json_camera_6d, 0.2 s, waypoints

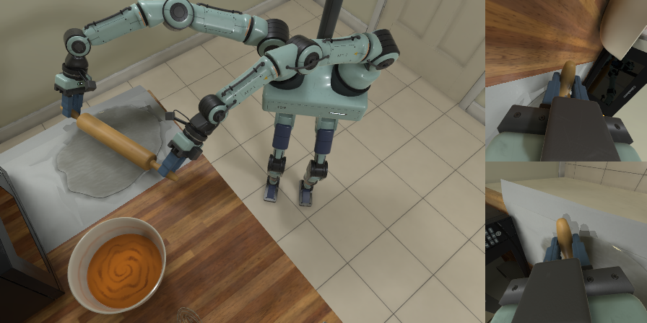R -541 -158 1133, -31 81 50, 46 -33 82, 25. L -217 27 1024, -62 75 22, -33 1 -94, 24. Camera 955, 1 -51 -86
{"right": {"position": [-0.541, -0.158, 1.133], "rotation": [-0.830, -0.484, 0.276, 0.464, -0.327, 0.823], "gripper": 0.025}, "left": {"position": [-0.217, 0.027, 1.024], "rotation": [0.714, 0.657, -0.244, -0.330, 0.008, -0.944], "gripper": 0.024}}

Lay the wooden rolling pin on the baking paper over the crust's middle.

{"right": {"position": [-0.552, -0.155, 1.159], "rotation": [-0.821, -0.499, 0.276, 0.473, -0.324, 0.820], "gripper": 0.000}, "left": {"position": [-0.229, 0.032, 1.049], "rotation": [0.709, 0.661, -0.246, -0.327, 0.000, -0.945], "gripper": 0.000}}
